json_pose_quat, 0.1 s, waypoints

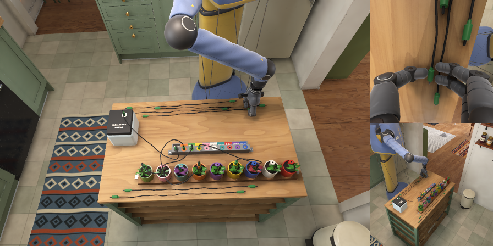R 637 -195 886, -1 0 -100, -95 32 1, 14, tips 0 -19 159, 15 18 160, -15 19 160. Base. Camera 1235 -769 2071, -48 15 -87, 37 93 -4
{"arm": {"position": [0.637, -0.195, 0.886], "rotation": [0.004, 0.583, -0.813, -0.001], "gripper": 0.014, "thumb": [0.000, -0.019, 0.159], "index": [0.015, 0.018, 0.160], "middle": [-0.015, 0.019, 0.160]}, "base": [0.000, 0.000, 0.000]}

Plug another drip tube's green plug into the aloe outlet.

{"arm": {"rotation": [0.002, 0.582, -0.813, -0.001], "gripper": 0.004, "thumb": [0.000, -0.013, 0.159], "index": [0.015, 0.013, 0.160], "middle": [-0.015, 0.014, 0.160]}}
